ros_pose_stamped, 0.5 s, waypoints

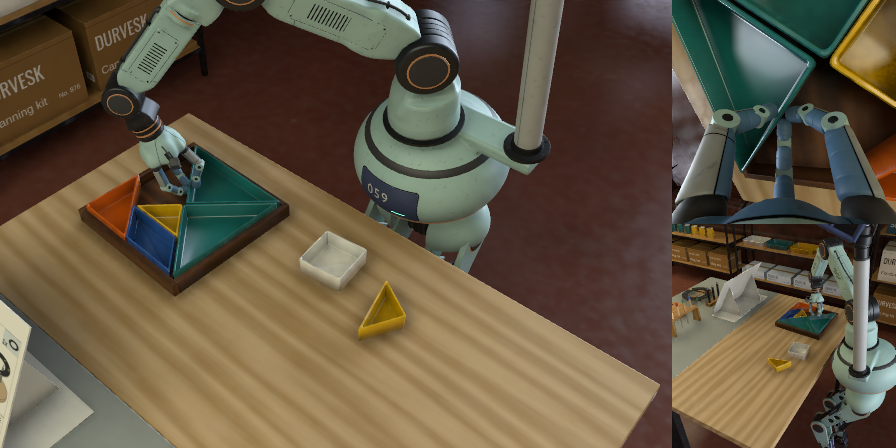R 306 -343 34, -24 27 -93, 61 -70 -36, 9, tips 0 -16 145, 9 6 144, -9 6 144. Base. Camera 1063 696 1130, -55 -46 -70, -64 77 1
pose: {position: {x: 0.3063, y: -0.3427, z: 0.0336}, orientation: {x: -0.920, y: -0.345, z: 0.066, w: 0.172}}
gripper: {position: 0.0087}
thumb: {thumb_x: 0.0000, thumb_y: -0.0164, thumb_z: 0.1454}
index: {index_x: 0.0087, index_y: 0.0056, index_z: 0.1438}
middle: {middle_x: -0.0087, middle_y: 0.0055, middle_z: 0.1437}
base: {forward: 0.0000, left: 0.0000, turn_left: 0.000}

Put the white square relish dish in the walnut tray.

pose: {position: {x: 0.3062, y: -0.3325, z: 0.0616}, orientation: {x: -0.917, y: -0.355, z: 0.068, w: 0.170}}
gripper: {position: 0.0405}
thumb: {thumb_x: 0.0000, thumb_y: -0.0287, thumb_z: 0.1466}
index: {index_x: 0.0240, index_y: 0.0143, index_z: 0.1470}
middle: {middle_x: -0.0241, middle_y: 0.0146, middle_z: 0.1464}
